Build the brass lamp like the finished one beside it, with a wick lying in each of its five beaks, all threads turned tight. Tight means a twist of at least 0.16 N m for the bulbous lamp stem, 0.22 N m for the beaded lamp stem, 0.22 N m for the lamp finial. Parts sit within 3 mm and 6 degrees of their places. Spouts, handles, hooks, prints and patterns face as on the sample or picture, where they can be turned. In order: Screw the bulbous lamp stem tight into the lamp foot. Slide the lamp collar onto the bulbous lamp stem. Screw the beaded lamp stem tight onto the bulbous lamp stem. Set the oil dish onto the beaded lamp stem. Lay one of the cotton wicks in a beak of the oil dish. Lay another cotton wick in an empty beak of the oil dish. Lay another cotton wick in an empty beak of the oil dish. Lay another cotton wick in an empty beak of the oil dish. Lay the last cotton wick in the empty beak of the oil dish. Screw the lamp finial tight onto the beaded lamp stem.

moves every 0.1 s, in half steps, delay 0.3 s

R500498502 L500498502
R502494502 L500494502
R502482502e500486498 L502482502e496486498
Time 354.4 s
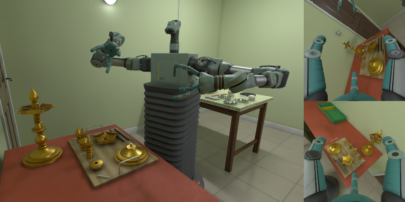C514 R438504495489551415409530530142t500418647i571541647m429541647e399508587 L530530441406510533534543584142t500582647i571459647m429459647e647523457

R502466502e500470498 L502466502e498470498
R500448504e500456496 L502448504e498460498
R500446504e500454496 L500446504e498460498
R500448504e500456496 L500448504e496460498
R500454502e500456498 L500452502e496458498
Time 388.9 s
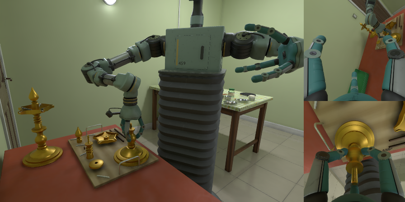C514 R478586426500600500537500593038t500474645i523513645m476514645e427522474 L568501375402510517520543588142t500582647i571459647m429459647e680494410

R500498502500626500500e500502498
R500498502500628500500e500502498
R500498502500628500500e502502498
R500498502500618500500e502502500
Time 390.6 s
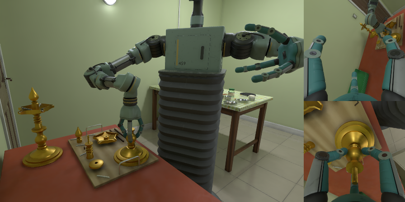C514 R478586426500600501593501462042t500472646i525515646m474515646e427525474 L568501375402510517520543588142t500582647i571459647m429459647e680494410

R500498504500370500500t500496501
R500498504500370500500i502501501
R500498504500370500500t500499501m499500501
R500498502500370498500
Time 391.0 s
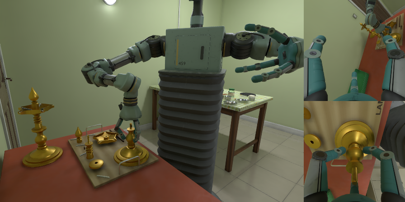C514 R478586426499600500595501532053t500466646i530517646m470518646e426518472 L568501375402510517520543588142t500582647i571459647m429459647e680494410

R500498502500370498500t500499500
R500498502500370498500e496454478
R500496502498370500500
R500496502498370500500
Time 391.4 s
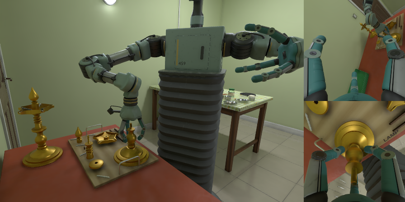C514 R478586426500600500541500591056t500465647i531518647m469518647e424511468 L568501375402510517520543588142t500582647i571459647m429459647e680494410

R500496502500370500500
R500498502500370500500
R500498502500370500500
R500498502500370500500
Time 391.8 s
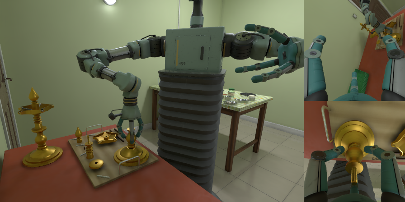C514 R478586426500600499460501592056t500464646i531518647m469518647e424503464 L568501375402510517520543588142t500582647i571459647m429459647e680494410

R500498502500370500500
R500498502500372500500e513452469
R498498502500372498500
R498498504500370498500e512462477
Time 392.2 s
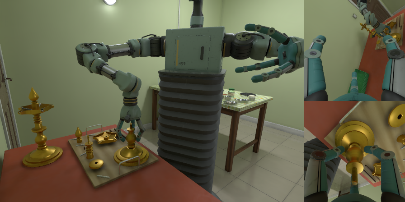C514 R478586426500600500406500533056t500464646i531518647m469518647e425496460 L568501375402510517520543588142t500582647i571459647m429459647e680494410

R498498504500372500500e507478487
R500498504498386500500e502496496
R500498502500406500500
R500498502500442500500
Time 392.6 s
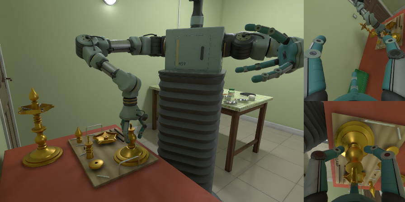C514 R478586426501600500411501454056t500464646i531518647m469518647e427489456 L568501375402510517520543588142t500582647i571459647m429459647e680494410

hold
hold
hold
hold
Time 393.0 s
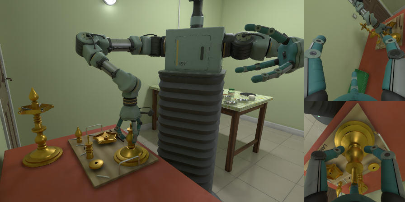C514 R478586426500600500447500415056t500464646i531518647m469518647e428487455 L568501375402510517520543588142t500582647i571459647m429459647e680494410

Rt500504500i496498500m504498500
Rt500512500i490494500m510494500
Rt500509500i493496500m507496500
Rt500508498i489494496m511493496
Rt500517492i477487488m523486487
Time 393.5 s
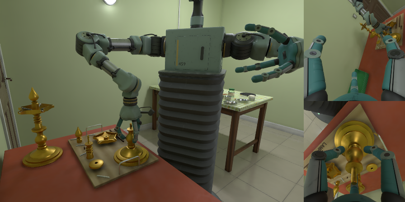C514 R478586426500600500447500415048t500468647i528516647m472516647e428487455 L568501375402510517520543588142t500582647i571459647m429459647e680494410

Rt500526487i467481479m534480478
R500498502500504500500t500527486i466481478m534480477
R500498502500526500500t500529485i465480476m535479476
R500496504500554500500i465480475m536479475
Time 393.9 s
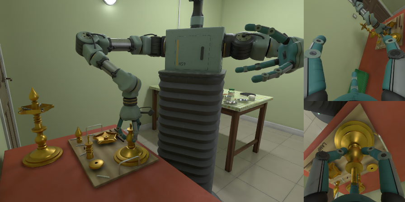C514 R478587426500600500447500415039t500472646i524513646m476514646e428488455 L568501375402510517520543588142t500582647i571459647m429459647e680494410

R500496504500584500500
R500498504500602500500
R498496504500612500500
R498496504500614500500
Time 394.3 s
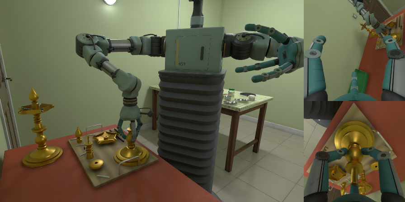C514 R478587426500600500426501433038t500473646i523513646m476514646e427490457 L568501375402510517520543588142t500582647i571459647m429459647e680494410

R500498504500614500500
R500498504500616500500
R500496504500616500500
R500496504500616500500
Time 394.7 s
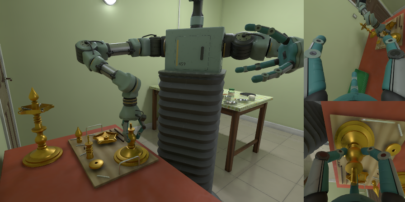C514 R478587426501600500400501498038t500473646i523513646m477514646e425498461 L568501375402510517520543588142t500582647i571459647m429459647e680494410

R500496504500616500500
R499496506500616502500
R499498506500614500500
R500498504500612500500
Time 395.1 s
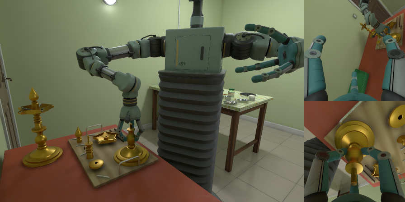C514 R478587426500600500424501565038t500473646i523513646m476514646e424505465 L568501375402510517520543588142t500582647i571459647m429459647e680494410

R500496504500602500500
R500496504500584500500
R500496504500552500500
hold
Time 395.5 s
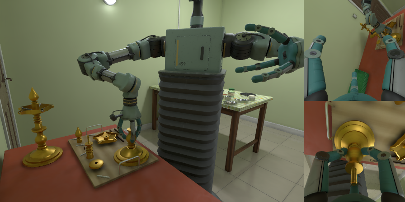C514 R478587426500600499492501600038t500473646i523513646m476514646e424512469 L568501375402510517520543588142t500582647i571459647m429459647e680494410

hold
hold
R500496504500514500500
R500496504500530500500
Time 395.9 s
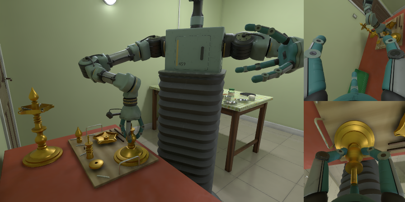C514 R478587426500600499508501600038t500473646i523513646m476514646e424514470 L568501375402510517520543588142t500582647i571459647m429459647e680494410

R500496504500542500500
R500496504500544500500
R500496504500544500500
R500496504500544500500
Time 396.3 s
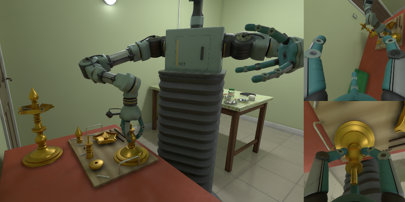C514 R478587426500600499523501597038t500473646i523513646m476514646e425515470 L568501375402510517520543588142t500582647i571459647m429459647e680494410

R502496504500544500500
R502496504500546500500
R500496504500546500500
R500496504500544500500
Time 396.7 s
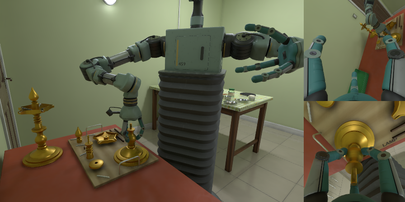C514 R478587426500600500553501585038t500473646i523513646m476514646e425518472 L568501375402510517520543588142t500582647i571459647m429459647e680494410

R502496504500544500500
R502496504500544500500
R502496504500544500500
R500496504500544500500t500529485i465480476m535478475
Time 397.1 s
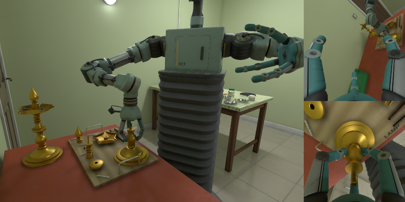C514 R478587426499600500572501569038t500473646i523513646m476513646e426521473 L568501375402510517520543588142t500582647i571459647m429459647e680494410

R500496504500544500500
R500496504500544500500
R502496504500546500500
R500496504500546500500
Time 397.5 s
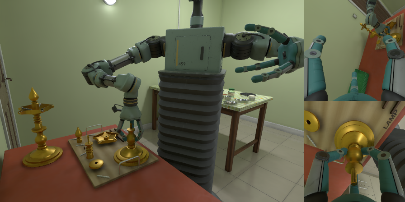C514 R478587426499600500590501543038t500473646i523513646m476514646e427523474 L568501375402510517520543588142t500582647i571459647m429459647e680494410

R500496504500546500500
R500496504500546500500
R502496504500546500500e504506500
R500496504500544500500e500494496
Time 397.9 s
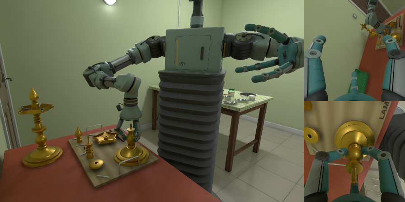C514 R478587426499600500598501520038t500473646i524512646m477514646e427526475 L568501375402510517520543588142t500582647i571459647m429459647e680494410

R499496506500536498500i461484475m531474475
R500498504500494500500e502502498
Ri459488475m528470476
hold
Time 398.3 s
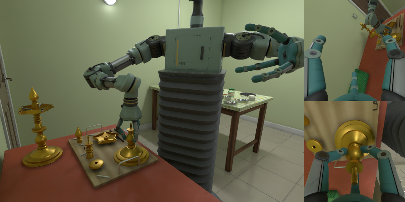C514 R478587426499600500600501494039t500473646i527508646m480518646e428526475 L568501374402510517520543588142t500582647i571459647m429459647e680494410

hold
Ri462487476m531471475
R500498500500504500500
R500498500500516500500e500498496
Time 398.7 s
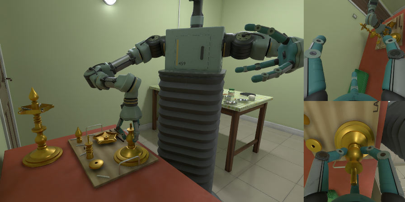C514 R478587426499600500600501502038t500473646i524510646m478516646e428527475 L568501375402510517520543588142t500582647i571459647m429459647e680494410

R500498500498530500500t500529484i461488475m530470474e498494496
R500498500498540500500
R500498502500500500500i459491476m529468474e500500498
Ri458493476m527466474
Ri458495476m527465474
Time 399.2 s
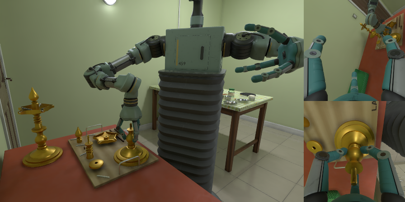C514 R478587426499600500600501492038t500473646i526508646m480518645e428526475 L568501375402510517520543588142t500582647i571459647m429459647e680494410

hold
hold
Rt500528485i461492477m529467475
Rt500514495i480494492m516483491
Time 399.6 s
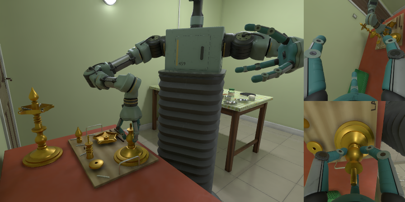C514 R479587426499600500600501496038t500473645i525509645m478517646e428526474 L568501375402510517520543588142t500582647i571459647m429459647e680494410

Rt500499500i500500501m501500500
Rt500498500i501501500m499501500
Rt500498500i502502500m498501500
Rt500497500i502503500m497501500
R500498502t500491500i507508500m490503500
Rt500488501i511511500m487504501
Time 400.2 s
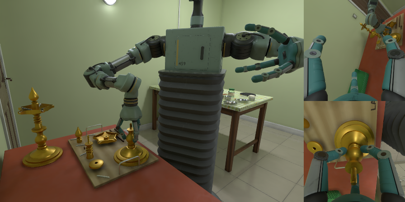C514 R479587426499600500600501495044t500469646i528510646m477519646e428526474 L568501375402510517520543588142t500582647i571459647m429459647e680494410

Ri509510500m489503501
Ri504505500m494501500
hold
R500480502
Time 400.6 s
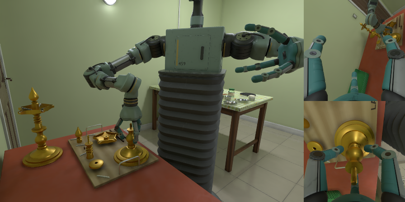C514 R479587426499600500600501495067t500459647i537519646m466522647e428526474 L568501375402510517520543588142t500582647i571459647m429459647e680494410

R500454502m499500500
R500422502
R500400502
R496400500500498500500
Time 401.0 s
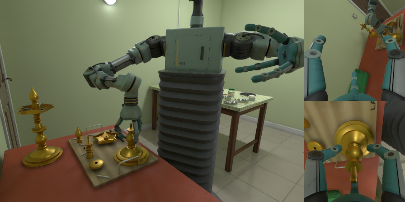C514 R479584426499600500600501495070t500457647i537521646m464522646e427525474 L568501375402510517520543588142t500582647i571459647m429459647e680494410

R490416495500496500500
R469448483500488500500
R443480464500478500500
R422508452500468498500
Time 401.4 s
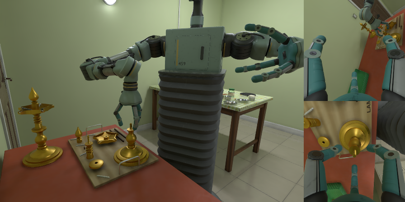C514 R478566425499600500600501497070t500457647i537521646m463522647e425515470 L568501375402510517520543588142t500582647i571459647m429459647e680494410

R417524448500462498500
R418534450500458500500
R424540453500456500500
R430550457500456500500
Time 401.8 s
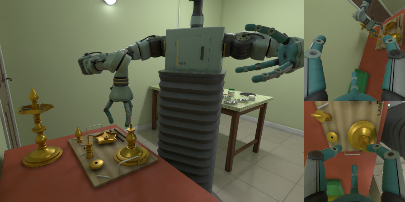C514 R464567416500600500599500517070t500457647i537521646m463522647e422510473 L568501375402510517520543588142t500582647i571459647m429459647e680494410

R434556460498456500500
R439572464498458500500
R447586469498460500500
R464588478498468500500
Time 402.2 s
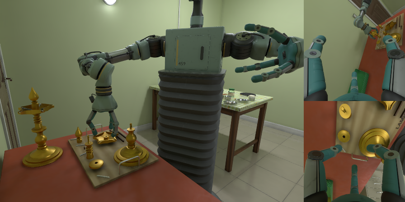C514 R453575409500600501592499540070t500457647i537521646m463522647e422511472 L568501375402510517520543588142t500582647i571459647m429459647e680494410

R481576490498478502500
R492550497498488502500
hold
R500504502
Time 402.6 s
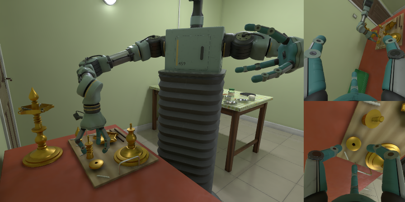C514 R445592404501600500580499559070t500457647i537521646m463522647e425517471 L568501375402510517520543588142t500582647i571459647m429459647e680494410

hold
hold
R500500502
R502514504
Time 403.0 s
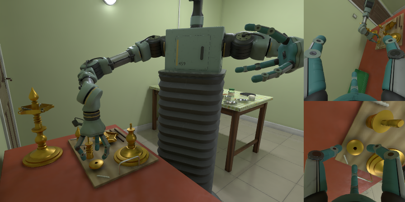C514 R445594404500600500580500560070t500457647i537521646m463522647e426518470 L568501375402510517520543588142t500582647i571459647m429459647e680494410

R502532504
R504544504
R502546504
R502538504
R500528502
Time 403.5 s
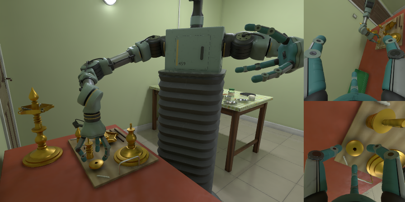C514 R445599404500600500580500560070t500457647i537521646m463522647e427521470 L568501375402510517520543588142t500582647i571459647m429459647e680494410

R500514502
hold
hold
hold
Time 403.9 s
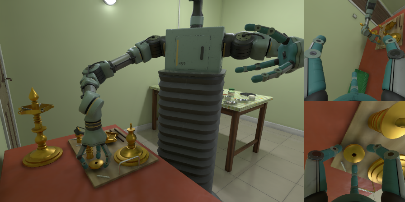C514 R445605404500600500580500560070t500457647i537521646m463522647e429524470 L568501375402510517520543588142t500582647i571459647m429459647e680494410

Rt500509500i493496500m507496500
Rt500512500i490495500m510494500
Rt500508500i493497500m507496500
Rt500504499i494497499m506496499
Rt500509497i488492496m511493496
